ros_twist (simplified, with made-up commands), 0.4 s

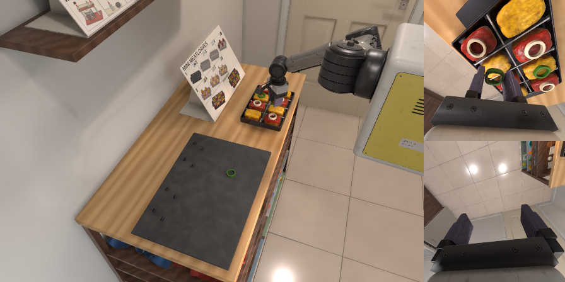R 598 5 520, 0 0 -100, 0 100 0, 94. L 403 497 99, -1 0 -100, 64 77 -1, 36. Base. Camera -692 188 992, 60 36 -72, 47 -88 -5

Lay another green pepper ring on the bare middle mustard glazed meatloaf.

right_twist: {linear: {x: 0.000, y: 0.000, z: 0.000}, angular: {x: 0.00, y: 0.00, z: 0.00}}
right_gripper: {position: 0.094}
left_twist: {linear: {x: 0.027, y: -0.010, z: -0.043}, angular: {x: 0.01, y: -0.01, z: 0.00}}
left_gripper: {position: 0.031}
cmd_vel: {linear: {x: 0.000, y: 0.000}, angular: {z: 0.000}}
